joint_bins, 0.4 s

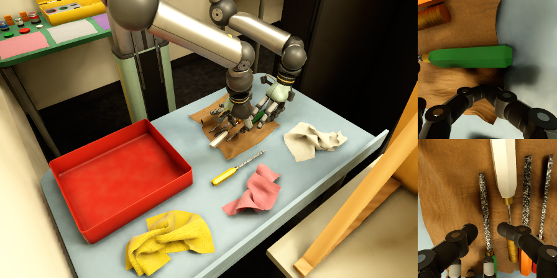R joints 65 -1 -113 63 -53 -1 -33, 438 72 43, -14 17 -98, -98 -15 11, 20, tips 0 -20 145, 23 103 129, 0 18 146, -23 102 129. L joints 9 -4 26 75 -71 -83 -46, 457 216 18, -1 -26 -97, 5 96 -26, 0, tips 0 6 143, 23 -78 145, 0 -5 147, -23 -78 145. Torso joints 915. Base. Camera 974 -440 714, -58 41 -70, 60 80 -2

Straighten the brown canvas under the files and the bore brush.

127 127 127 125 129 127 127 36 128 130 128 128 128 128 128 125 127 128 128 128 128 128 128 128 128 128 128 1 128 128 128 128 128 128 128 128 128 128 128 128 128 128 128 128
